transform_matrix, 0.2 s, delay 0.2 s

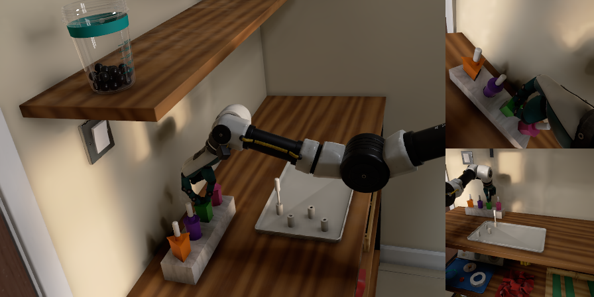R 711 -281 118, 1 0 -100, 99 16 1, 9, tips 14 33 124, 24 56 126, 6 57 125, -11 43 56, -22 42 51. Base. Camera 330 637 758, 28 -84 -46, -96 -25 -14
matrix: -0.162 0.987 0.007 0.711 0.987 0.162 0.002 -0.281 0.001 0.007 -1.000 0.118; gripper: 0.009; thumb: 0.014 0.033 0.124; index: 0.024 0.056 0.126; middle: 0.006 0.057 0.125; ring: -0.011 0.043 0.056; little: -0.022 0.042 0.051
base: 0.000 0.000 0.000

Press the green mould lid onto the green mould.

matrix: -0.162 0.987 0.008 0.711 0.987 0.162 0.001 -0.281 0.000 0.008 -1.000 0.118; gripper: 0.022; thumb: 0.014 0.024 0.124; index: 0.024 0.067 0.126; middle: 0.006 0.067 0.125; ring: -0.011 0.043 0.058; little: -0.021 0.041 0.052
